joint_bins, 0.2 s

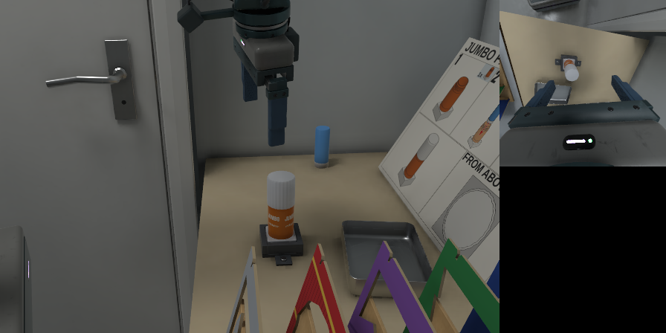R joints 13 11 0 98 15 69 169, 523 -53 1016, 10 22 -97, 12 97 23, 110. Torso joints 393. Camera 258 -633 1221, 35 84 -41, 92 -39 -2

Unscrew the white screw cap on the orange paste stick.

98 135 96 123 127 131 136 255 128
